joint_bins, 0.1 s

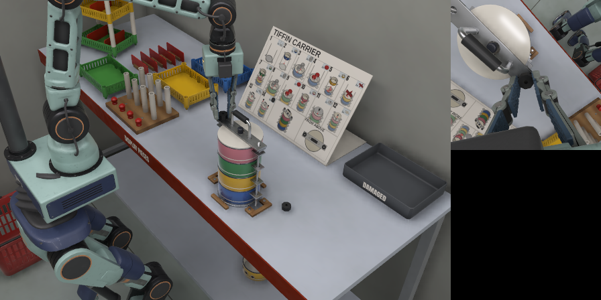R joints 14 6 -23 100 3 74 81, 368 -244 247, 0 0 -100, -87 49 0, 24. Torso joints 311. Base. Camera -319 -1124 1011, 48 61 -63, 78 -62 0

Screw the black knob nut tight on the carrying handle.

126 128 125 128 128 128 167 0 128 128 128 128
